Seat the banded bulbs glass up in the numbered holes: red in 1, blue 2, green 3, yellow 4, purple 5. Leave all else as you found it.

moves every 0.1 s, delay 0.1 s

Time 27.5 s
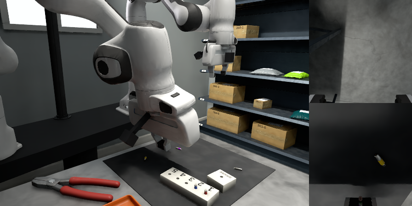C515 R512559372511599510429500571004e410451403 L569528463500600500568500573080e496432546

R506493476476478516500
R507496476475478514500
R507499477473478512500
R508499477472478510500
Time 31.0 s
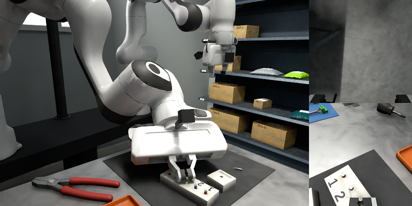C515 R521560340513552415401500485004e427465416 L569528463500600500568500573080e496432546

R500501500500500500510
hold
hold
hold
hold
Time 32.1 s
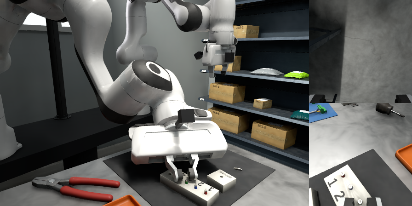C515 R520560340510553415401500488014e427465416 L569528463500600500568500573080e496432546

R492497508510527499500
R491503511512532498500
R490501511512535497500
R491502513512536495500
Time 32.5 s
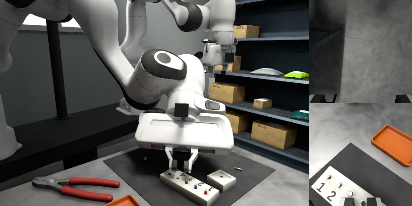C515 R517557343480564426404501527014e428467415 L569528463500600500568500573080e496432546

R491502513511536493500
R491501513510536492500
R492501513509536491500
R492501512508536490500
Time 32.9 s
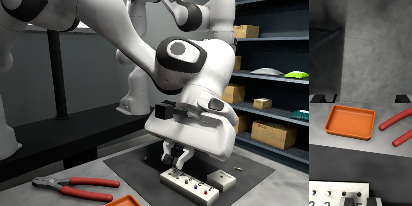C515 R513558349455578457432501574014e431475410 L569528463500600500568500573080e496432546

R492501511506536489500
R493501512504536488500
R493500512503536487500
R493500510501536486500
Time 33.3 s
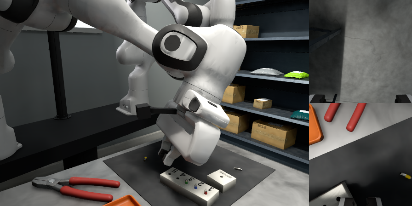C515 R510558355455589491481501598014e429474405 L569528463500600500568500573080e496432546

R493500510499536486500
R494500510497536487500
R494500509495536487500
R493500509494535488500
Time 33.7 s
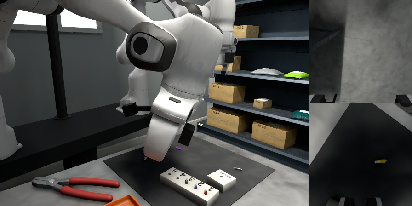C515 R508558360474596509536501593014e422462405 L569528463500600500568500573080e496432546

R493499510492535489500
R494500509490535490500e485480520
R493500510489535492500
R493500509488535494500
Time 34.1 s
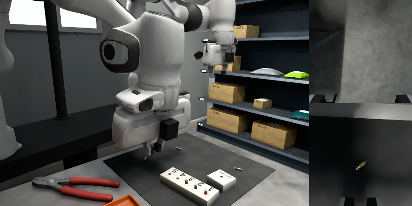C515 R505558364496600505580500560014e414452412 L569528463500600500568500573080e496432546

R493500508488534495500
R494500508489531497500
R494500507490527499500
R495500506491521500500
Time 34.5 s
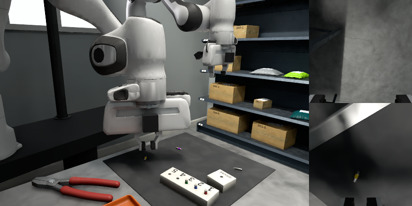C515 R502558368502599489599499511014e411447420 L569528463500600500568500573080e496432546

R496501505493515501500
R498501503496510501500
R499500501498505501500
R499499500499502501500
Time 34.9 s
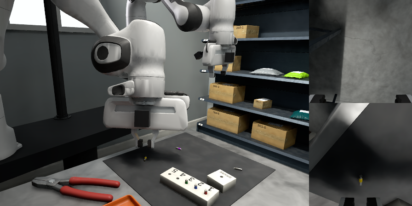C515 R500558370497598479599499484014e411447425 L569528463500600500568500573080e496432546

R500500501
hold
hold
R501505500495500501500
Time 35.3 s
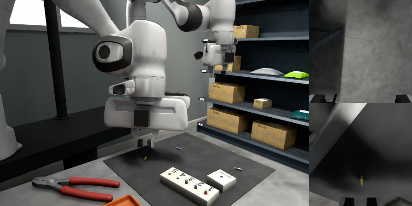C515 R500558370496597478598500483014e411447426 L569528463500600500568500573080e496432546

R501510500491500501500
R501513501491500501500
R500512499493500501500
R501510500496500501500
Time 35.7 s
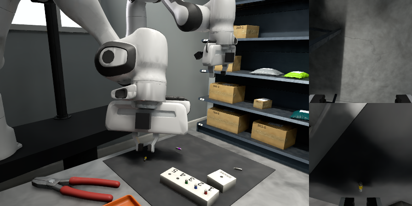C515 R500562370495595469598500482014e414449429 L569528463500600500568500573080e496432546

R501508501498500501500
R500505500
R499505500
hold
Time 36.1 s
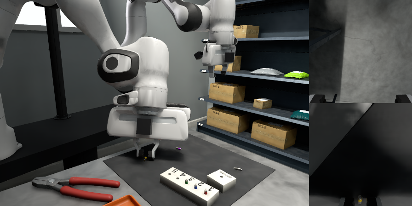C515 R500565370493593465598500482014e416452431 L569528463500600500568500573080e496432546

hold
R500502500500500500495
hold
hold
R500502500500500500497
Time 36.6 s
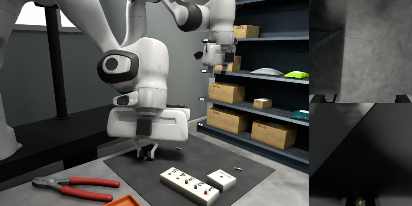C515 R500566370494593465598500482009e417452431 L569528463500600500568500573080e496432546

R500502500500500500497
hold
R500502499500500500497
hold
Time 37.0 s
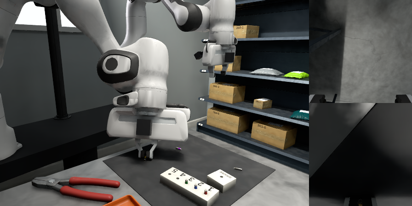C515 R500566370494593465598500482004e417452431 L569528463500600500568500573080e496432546

hold
R500502500500500500504
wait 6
R501495499502495500500
R502489498505488500500
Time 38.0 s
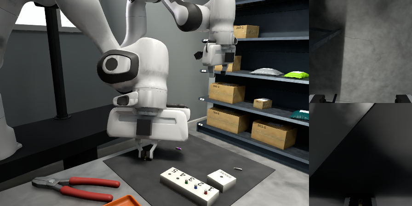C515 R500566370494593465599500484004e417452431 L569528463500600500569500573080e496432546

R503482496508481499500
R504481495510476500500
R505484494512472502500
R506489494514469503500
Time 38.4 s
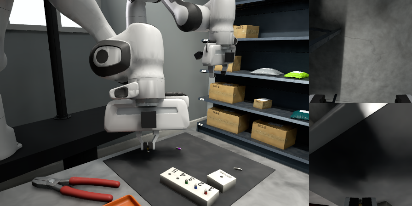C515 R502558368503597476599501516004e411447424 L569528464500600500568500573080e496432546

R505494494514468504500
R505496494513468506500
R505499495511467508500
R505500494510467509500
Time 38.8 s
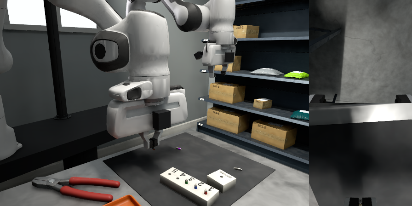C515 R504556366501600497578501562004e410448415 L569528463500600500569500573080e496432546

R504500493509468510500
R504500493508468512500
R503500493506468513500
R503500492504468513500
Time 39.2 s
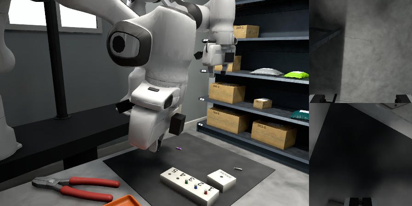C515 R506556363483598506537500593004e415454408 L569528463500600500568500573080e496432546

R504500492502468513500e519522499
R505500492500468514500
R505500493498468514500
R504500491496467513500
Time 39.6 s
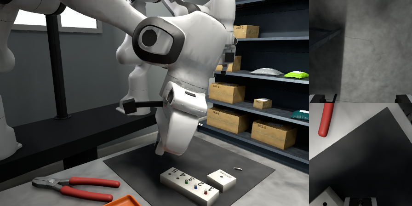C515 R508556359463593495487500599004e423464406 L569528463500600500568500573080e496432546

R505500492494467513500
R506499492493467512500
R506500491491467511500
R505500491490467510500
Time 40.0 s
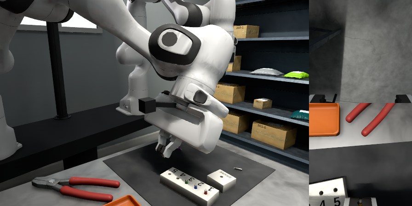C515 R510555355455583467440499580004e427468409 L569528463500600500568500573080e496432546

R507499492489467508500
R507498491488467506500
R507499491487466505500
R508500492487467504500
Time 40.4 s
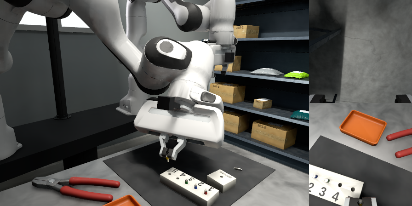C515 R513555351471570435409500541004e426464414 L569528463500600500568500573080e496432546

R507500494488470502500
R506501495490474500500
R504502497492479499500
R503504498494484500500
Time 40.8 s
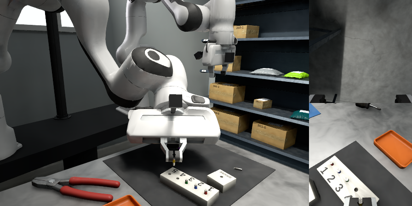C515 R516555348501556417400500499004e423459417 L569528463500600500568500573080e496432546

R502503499496490500500
R501503499498494499500
hold
hold
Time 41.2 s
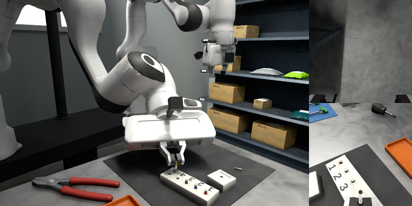C515 R516556347513551415401500485004e422458418 L569528463500600500568500573080e496432546

hold
R501502495503500501500
R502503489506500501500
R501505488
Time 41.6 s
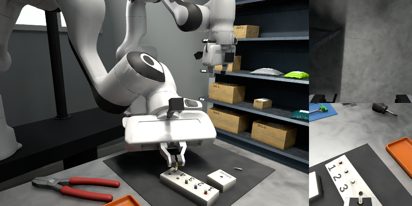C515 R517557346513554417401500485004e422458417 L569528463500600500569500573080e496432546

R501505492
R501504497
R499503497
hold
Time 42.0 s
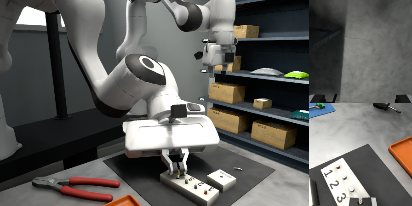C515 R517559343513556418401500485004e423460415 L569528463500600500568500573080e496432546

R500501500
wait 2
R500502500
R500503500
R500503500
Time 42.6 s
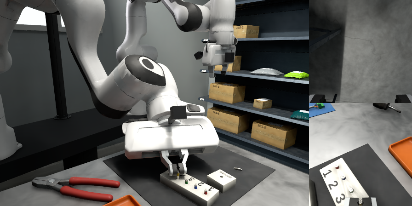C515 R517559343513556418401500485004e423460415 L569528463500600500568500573080e496432546

R500502500
hold
R500502500
hold
hold
R500500500
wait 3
R500500500500500500510
hold
hold
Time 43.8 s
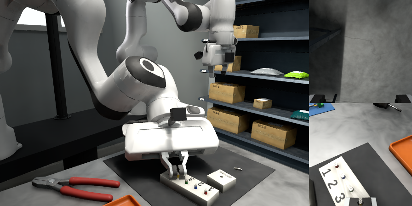C515 R517560343513556418401500485004e423461415 L569528463500600500568500573080e496432546

hold
hold
hold
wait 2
R501495506505497501500
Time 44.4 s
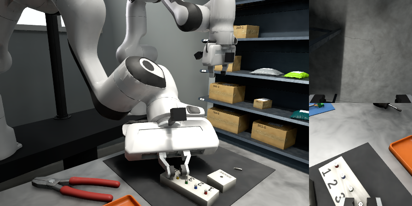C515 R517560343513556418401500485014e423461415 L569528463500600500569500573080e496432546

R502491512511493502500
R503492518516490504500
R505500525521487506500
R505502529524485508500
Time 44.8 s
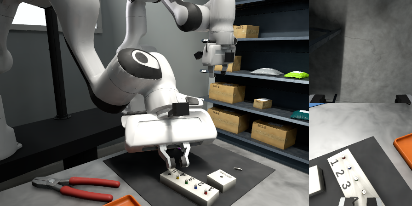C515 R518557347518567428403499476014e419457412 L569528463500600500568500573080e496432546

R505501530525483509500
R505501531525483511500
R505501531525483513500
R505500532524482515500
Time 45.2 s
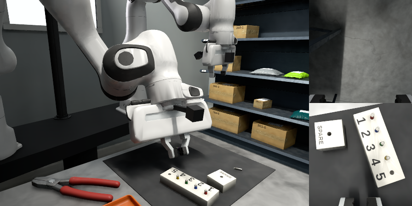C515 R520558360519590461412498453014e413454404 L569528463500600500568500573080e496432546

R504500533524482516500
R504500532522484517500
R503499528518486516500
R502500523514488513500
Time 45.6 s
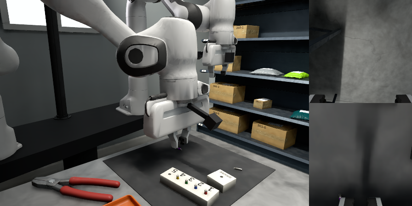C515 R522558374501600497428499431014e414458396 L569528463500600500568500573080e496432546

R501500517511491511500
R500500511507494508500
R500500507504497505500
R501500504
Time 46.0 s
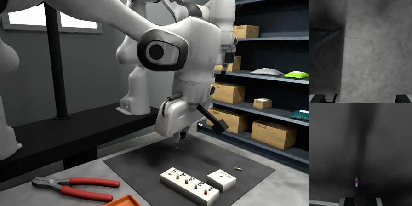C515 R522558381484598512439500421014e419465394 L569528463500600500569500573080e496432546

hold
hold
hold
R500505500503500504500
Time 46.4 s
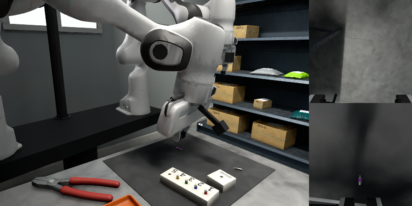C515 R522558383482598513439500420014e420466394 L569528463500600500568500573080e496432546

R500510500506500508500
R501514500506500508500
R501513500504500506500
R500510501
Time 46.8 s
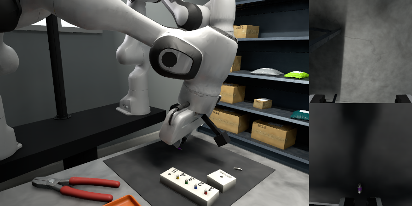C515 R522562382474594520439500420014e424473393 L569528463500600500569500573080e496432546

R500508500501500501500
R500505499
R500504500
R499502500
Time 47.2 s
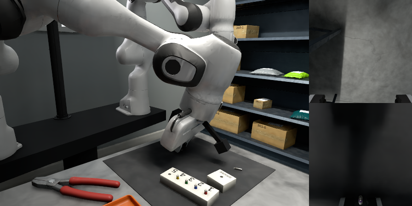C515 R523566382472593522439500420014e426477393 L569528463500600500568500573080e496432546

hold
R500501500
R500501500500500501495
hold
hold
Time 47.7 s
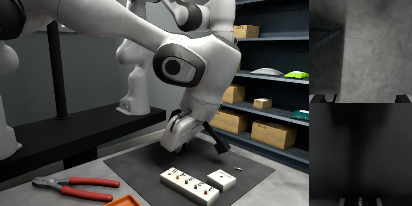C515 R523566383471593522439500420014e426478393 L569528463500600500568500573080e496432546

hold
hold
R499501500500500500497
hold
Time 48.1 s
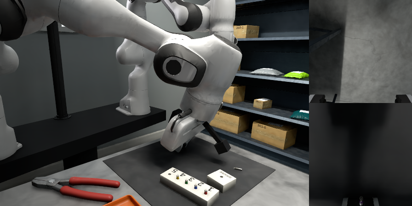C515 R523566383471593522439500420008e426478393 L569528463500600500568500573080e496432546

hold
R500501500
R500501500500500500497
hold
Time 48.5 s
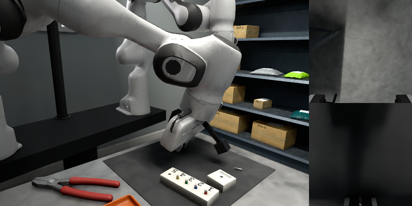C515 R523566383471593522439500420004e426478393 L569528463500600500568500573080e496432546

hold
R499495495497503496504
R498489490492507490500
R496482485487510485500
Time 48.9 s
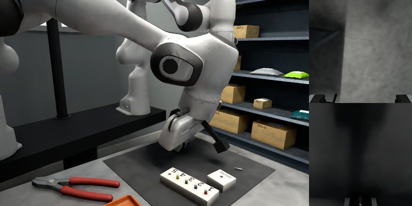C515 R522565381476595519437500422004e425476392 L569528463500600500569500573080e496432546

R495481482483513482500
R494486477478516480500
R493493474475517479500
R493497476474516481500
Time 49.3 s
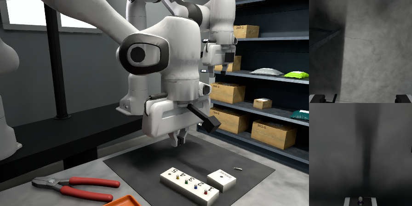C515 R520558372504600493421499438004e414458396 L569528463500600500568500573080e496432546

R493497478475515483500 L500500500
R494497479475514485500
R493499479475514488500
R493499480475514490500e513502532
